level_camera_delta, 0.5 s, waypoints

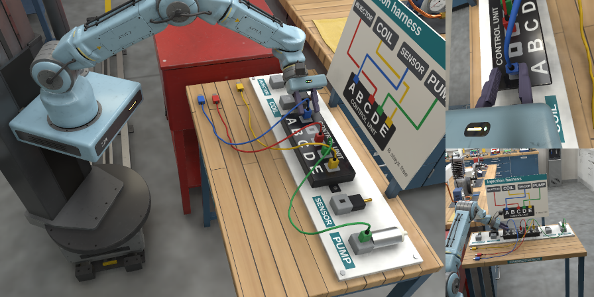R 221 673 768, 18 56 -81, -98 0 -22, 33. Base. Camera 744, 0 73 68, 100 -1 0

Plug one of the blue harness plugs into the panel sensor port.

R497500493510478506500 B500500500
